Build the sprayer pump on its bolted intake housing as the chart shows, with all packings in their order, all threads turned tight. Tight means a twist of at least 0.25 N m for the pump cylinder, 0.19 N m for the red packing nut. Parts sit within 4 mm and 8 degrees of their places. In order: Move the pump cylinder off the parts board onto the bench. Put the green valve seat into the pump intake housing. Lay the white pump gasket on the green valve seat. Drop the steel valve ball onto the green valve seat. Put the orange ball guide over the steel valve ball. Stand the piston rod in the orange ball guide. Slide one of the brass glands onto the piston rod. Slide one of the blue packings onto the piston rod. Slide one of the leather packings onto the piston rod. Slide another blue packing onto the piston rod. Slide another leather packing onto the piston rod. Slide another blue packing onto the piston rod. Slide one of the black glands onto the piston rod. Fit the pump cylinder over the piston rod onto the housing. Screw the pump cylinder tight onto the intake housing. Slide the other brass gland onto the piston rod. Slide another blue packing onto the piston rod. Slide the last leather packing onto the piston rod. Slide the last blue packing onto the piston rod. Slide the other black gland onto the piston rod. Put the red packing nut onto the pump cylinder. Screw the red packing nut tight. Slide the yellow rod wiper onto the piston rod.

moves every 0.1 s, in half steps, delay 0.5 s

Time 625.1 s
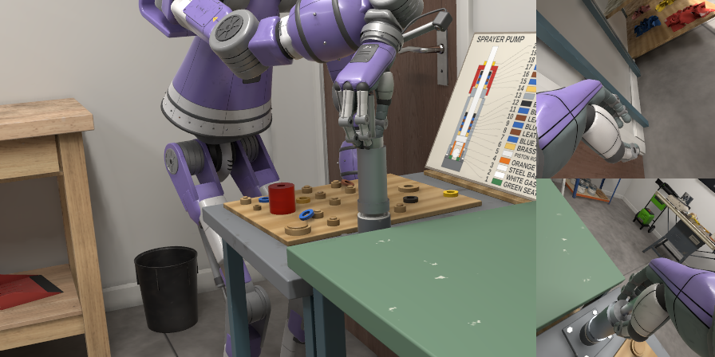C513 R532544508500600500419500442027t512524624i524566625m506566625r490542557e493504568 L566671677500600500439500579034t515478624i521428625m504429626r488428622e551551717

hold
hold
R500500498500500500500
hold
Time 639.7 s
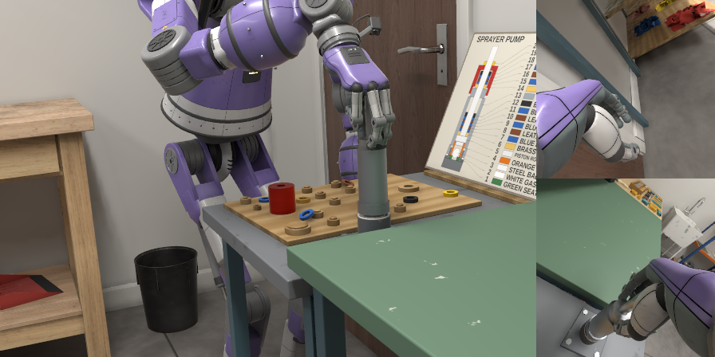C513 R532544508500600500504500400027t513526624i524568625m506567625r490541558e463514561 L566671677500600500439500579034t515478624i521428625m504429626r488428622e551551716

R500500500500562502500
hold
hold
Rt508526492i499489497r500501500
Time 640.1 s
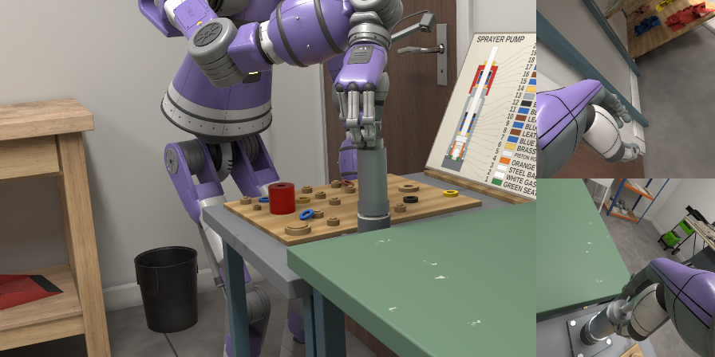C513 R532544508501600500441500419027t513525624i523568625m506567625r490542556e484509565 L566671678500600500439500579034t515478624i521428625m504429626r488428622e551551716

R500500500500500500500
hold
hold
hold
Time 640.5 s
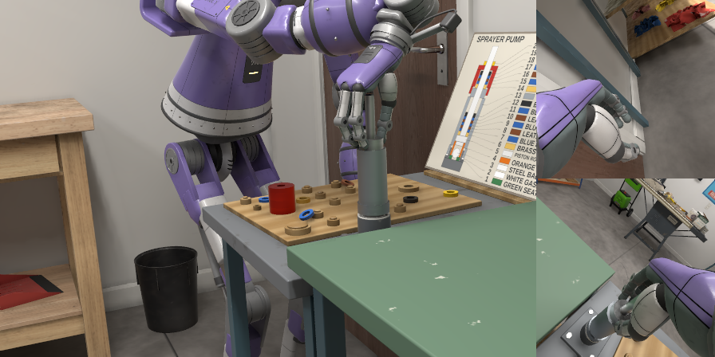C513 R533544508500600500417500445027t512525624i523568625m505567625r490542556e494503568 L566671677500600500439500579034t515478624i521428625m504429626r488428622e551551716

Rt507525492m500490497
R500500498502492501500t503512498i499495499m500495499
R499498496502480501500t500499500i500501500m500501500
R499500496502452500500
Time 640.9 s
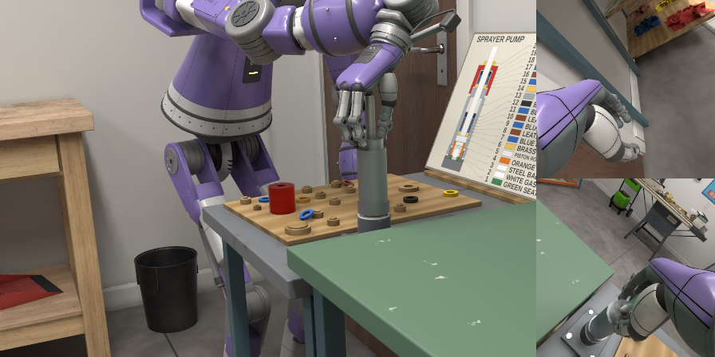C513 R532544508500600499417500445027t513525624i524568625m505567625r490543556e493504568 L566671677500600500439500579034t515478624i521428625m504429626r488428622e551551716

R500500498502422500500t500499500i500502500m500502500
R499502502502402501500t500499500i500503500m500502500
R499502502502394501500t499498500i500504500m500503500e391530475
R499502502502388501500t499499499i500502500
R499500502502386501500
